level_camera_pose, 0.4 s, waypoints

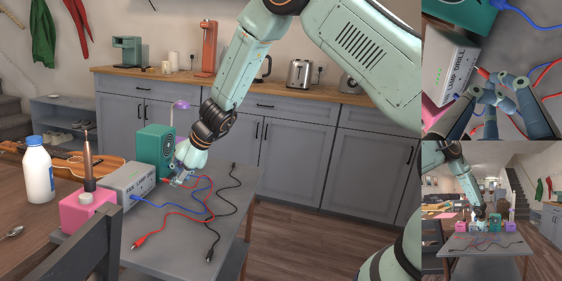R -81 417 808, -45 87 20, 80 49 -34, 12, tips 0 28 102, 7 0 144, -7 1 143. Base. Camera 471, 2 34 94, 100 -6 0
R480604452455587520580549466012t500500500i500500500m500500500 B500500500

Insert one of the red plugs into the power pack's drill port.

R477606453452586518581551470011i486499492m512500494
